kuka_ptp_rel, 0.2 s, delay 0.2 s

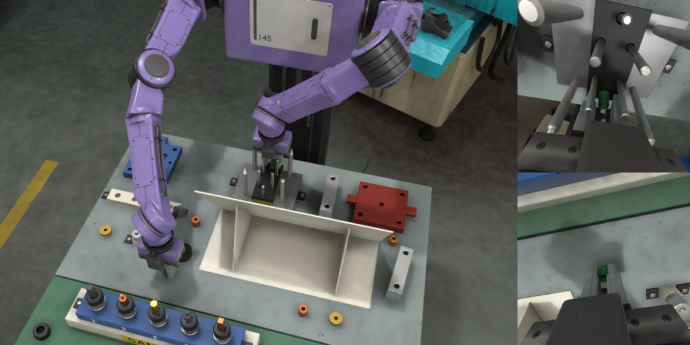R joints 80 9 58 37 -47 -74 45, 639 -169 846, 0 0 -100, 0 -100 0, 14. L joints 109 0 46 117 -64 -47 111, 268 1 887, -17 0 -99, -1 -100 0, 25. Torso joints 847. Base. Camera 1202 211 1975, -62 -17 -77, -26 97 0

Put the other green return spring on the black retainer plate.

R: PTP_REL {A1 -0.07, A2 -0.08, A3 0.03, A4 -0.19, A5 0.04, A6 -0.05, A7 -0.07}
R: GRIP(0.0)
L: PTP_REL {A1 1.15, A2 0.68, A3 0.76, A4 0.81, A5 1.28, A6 -0.72, A7 -0.32}
L: GRIP(30.1)
